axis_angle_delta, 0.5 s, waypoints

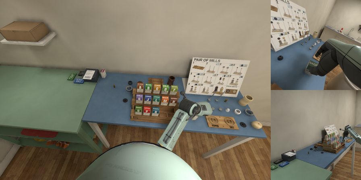R 544 -381 103, 28 -15 -95, 13 -97 19, 31, tips 19 22 149, 20 90 150, 8 53 89, -13 48 79. Base. Head 5 50. Camera 107 6 808, 64 5 -77, 8 -100 0

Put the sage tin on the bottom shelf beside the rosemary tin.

position: 0.1 0.0 -1.7; rotation: -0.14 -0.01 0.99 0.6; gripper: 2.3; thumb: 0.0 0.7 0.0; index: 0.0 -0.7 0.0; middle: 0.0 0.0 0.0; ring: 0.0 0.0 0.0
base: 0.0 0.0 0.0
